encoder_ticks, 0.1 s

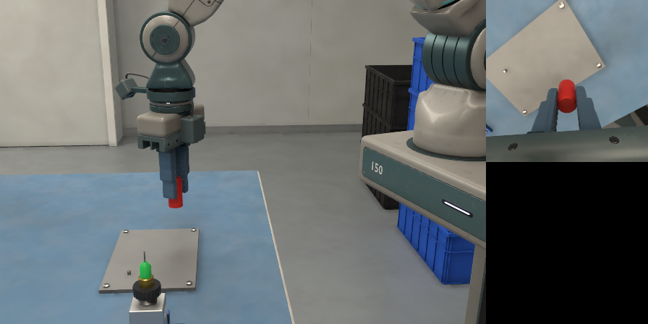R joints -7 35 -18 109 17 39 27, 540 -60 103, 0 0 -100, -75 -66 0, 20. Torso joints 540. Camera 733 704 395, -35 -88 -31, -93 37 0
1965,2451,1838,3287,2245,2486,2353,20,540

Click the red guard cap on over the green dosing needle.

1906,2441,1826,3249,2232,2536,2419,0,540
